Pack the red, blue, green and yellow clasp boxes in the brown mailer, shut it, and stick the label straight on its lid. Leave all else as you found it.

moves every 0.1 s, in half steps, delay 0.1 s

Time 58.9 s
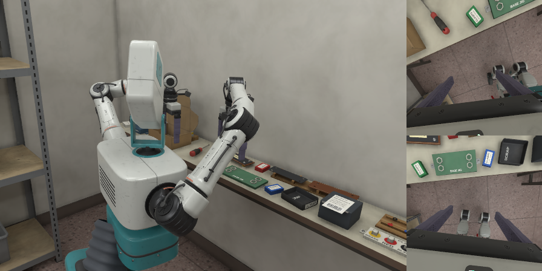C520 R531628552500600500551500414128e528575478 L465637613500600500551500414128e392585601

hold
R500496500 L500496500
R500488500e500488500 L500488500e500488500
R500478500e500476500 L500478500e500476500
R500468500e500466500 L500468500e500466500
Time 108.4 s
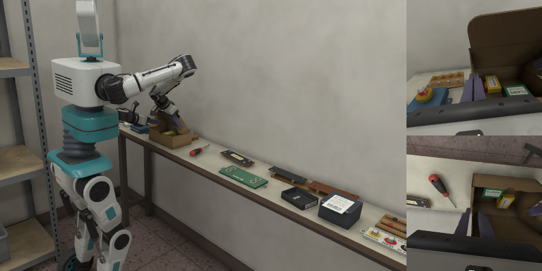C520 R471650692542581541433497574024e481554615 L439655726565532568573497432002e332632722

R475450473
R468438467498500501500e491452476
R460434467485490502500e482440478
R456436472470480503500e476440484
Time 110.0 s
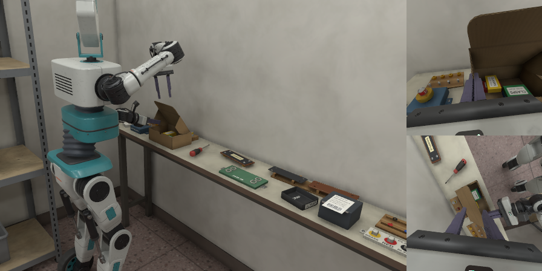C520 R450611704512599505404513476048e466542628 L439655726565532568573497432002e332632722

R509526566493442508500
R509528561494444506500
R504526547496454505500
R503520532499468504500
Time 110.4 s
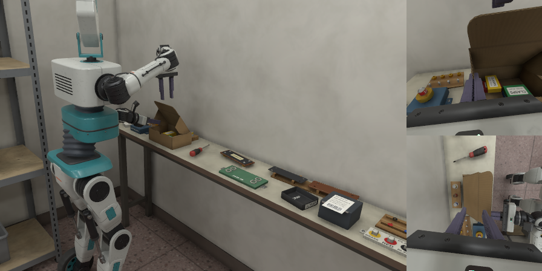C520 R452617717504600502422505438048e460552640 L439655726565532568573497432002e332632722

R503510518501484502500
hold
hold
hold
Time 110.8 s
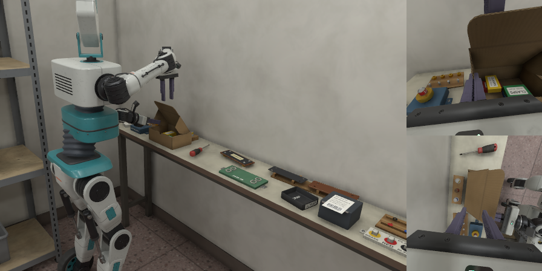C520 R452619720502600502429503430048e457556644 L439655726565532568573497432002e332632722

R491512489
R480522477
R478522477
R482518482
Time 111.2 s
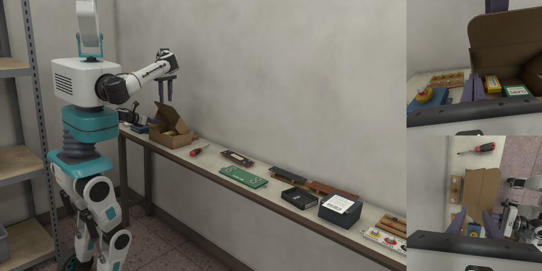C520 R449622717502600503429504430048e460555641 L439655726565532568573497432002e332632722

R484522485
R484528485
R485536487
R488540490
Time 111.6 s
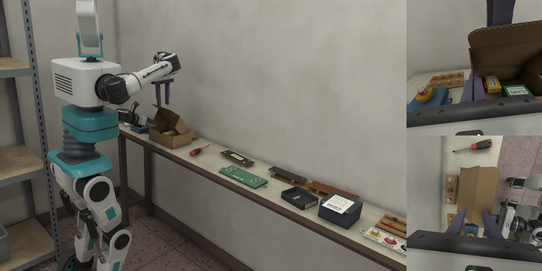C520 R446626714502600503428504430048e463556639 L439655726566531569573497431002e332632722

R495542494
R498540499
R503538503e498510506
R506534508
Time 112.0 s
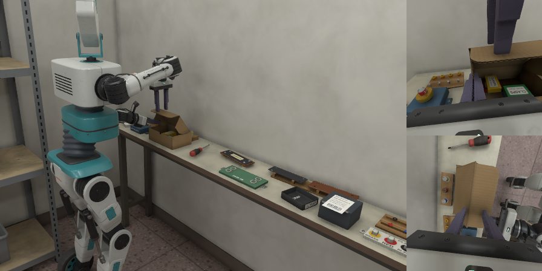C520 R444634712502600502428503430049e464559639 L439655726566532568573497431002e332632722

R511530512
R514528515
R514526515
R513524512501500498487
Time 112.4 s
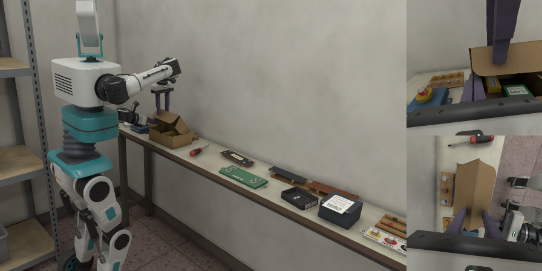C520 R446639714502600502429503430049e463561640 L439655726565533568573497432002e332632722

hold
hold
R503506503
hold
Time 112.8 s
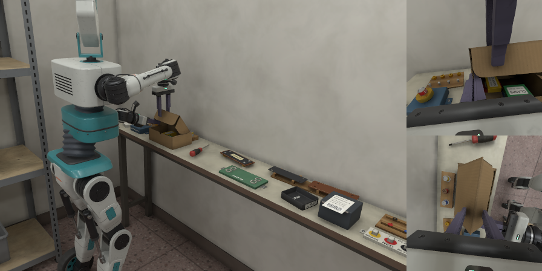C520 R448641716503600503429504430042e463563641 L439655726566532568573497431002e332632722

hold
L501500502498498499522
hold
L499500502499500502500
hold
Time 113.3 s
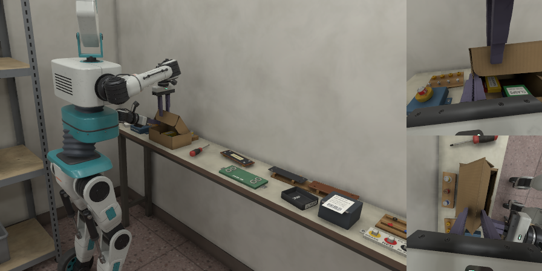C520 R448641716503600503428505430038e463563641 L439655726565532568573497432002e332633722

hold
hold
L499500498
L482492482
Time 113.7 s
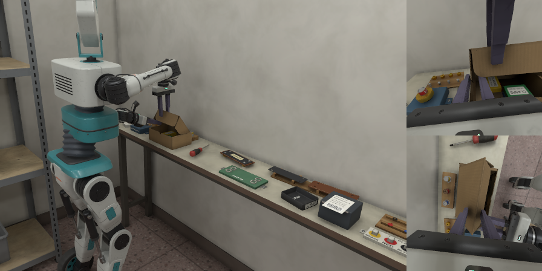C520 R448641716503600503428504430038e463563641 L439655726565533568573497432024e332632722

L467484465e491504495
L459480456e490506493
R498504499500500500500 L461480457e491510489
R494512494507500492500 L468484467e495510490
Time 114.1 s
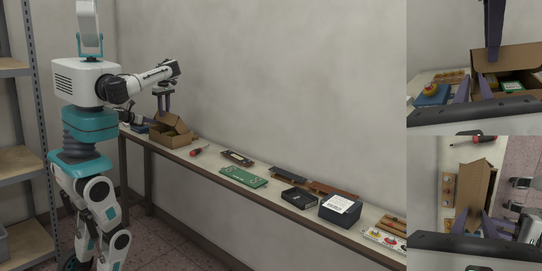C520 R448641716503600503428504430038e463563641 L433652720565533568573497431024e330633721

R489522488516500482500 L479490479e495504494
R486534485525500474500 L487492488508506500500
R484542485530500469500 L489490497518516501500
R484546485533498466500 L482484511532526504500
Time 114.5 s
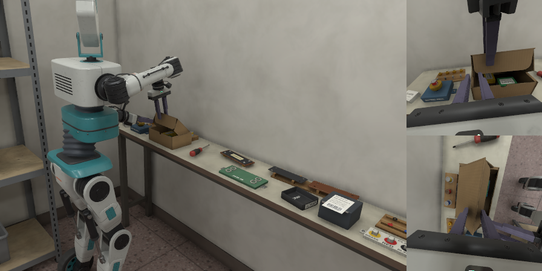C520 R445645713516598515430522432037e465559638 L427649714567531568572499430024e328634720

R486546485531498468500 L473474527542530506503
R489540488527500475500 L469460555548530513500
R494530494520500481508 L470448577551528518505
R497518497512500489500 L485438592550522521500e424386544
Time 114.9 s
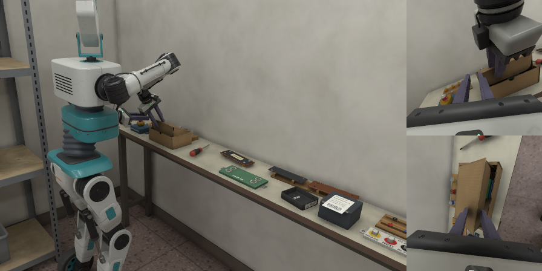C520 R442654710538585537439553441038e461556640 L422644720579517560555525420024e313621729

R498506499503500497518 L500430596549516525503e446394532
R500502500 L518424593546510529500
R500500500498500501500 L532418587541504531500
R497502495491500508500 L541412577538500533500
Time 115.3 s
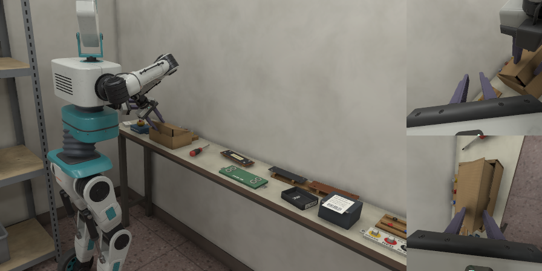C520 R442656710542581542442559444056e459557642 L421629740584511553536562430032e301599737

R492496491485500514500 L544408568538500533500
R487494488479500521500 L542404561540498533500
R484494485476500524500 L536406555540498533500e538452520
R484504485475500526500 L526426539534498527500e531456516
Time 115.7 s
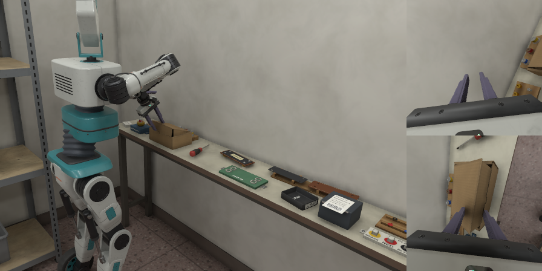C520 R440655708534588533437547438056e462557640 L431608756581515557518586452032e306589741

R486514485475500526500 L513448525524498518500
R487522488475500526500 L505474512
R488528490476500524500 L501492504504500501500
R490528491479500521500
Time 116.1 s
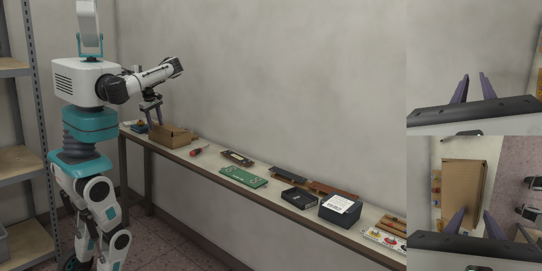C520 R437657705516597516430523432056e466561638 L434596762578516561505595469032e310582743

R492524493484500518500
R497516497491500510500
R499504498
R500484500 L499500502
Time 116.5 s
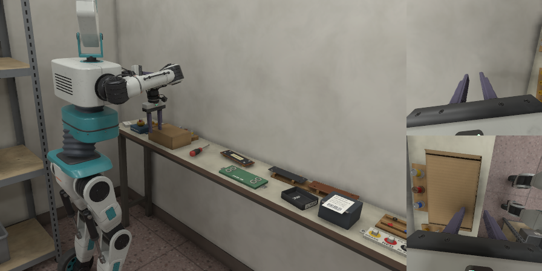C520 R436662704504600504429505430056e466568639 L434596762578515561505595470032e310582743

R505464504500500500491
R526450512 L500500500
R549444523498500501477
R569446534497500503500
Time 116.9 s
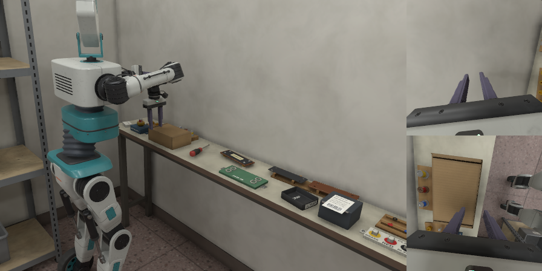C520 R438655705504600504429505430056e467565638 L434596762578515561505595470032e310582743

R580454539497500503464
R583460542
R580462539498500501460
R562470531498500501475
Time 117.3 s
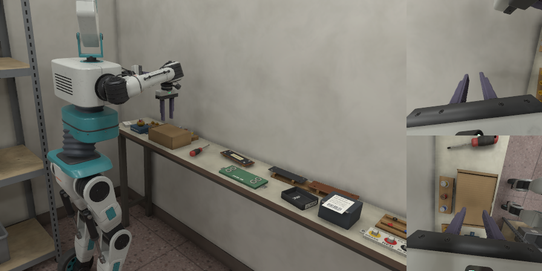C520 R454645713501600501429502430039e466565639 L434596762578515561505595470032e310582743

R542480521
R522490511500500500500
hold
hold
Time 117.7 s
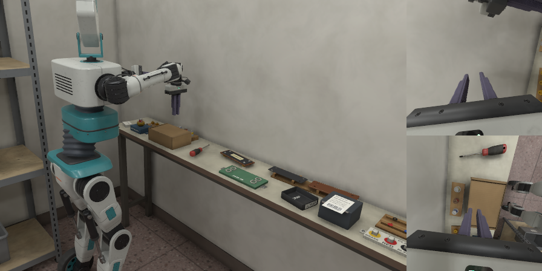C520 R464640718499600500429499430014e461567643 L434596762578515561505595470032e310582743

B500500499
B497500493
B491500482
B484500468
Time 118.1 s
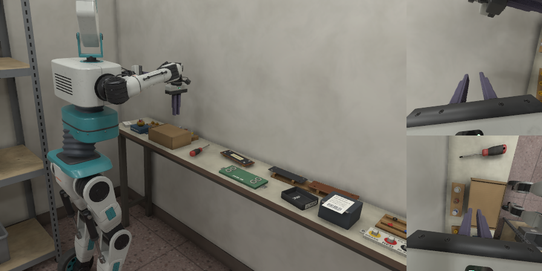C520 R465640717500600500428500430014e461567642 L435596762578515560505595469032e311582743

R501498496 L501498496 B478501455
B473502445
R501500498 B468502437
L501498498 B465502431
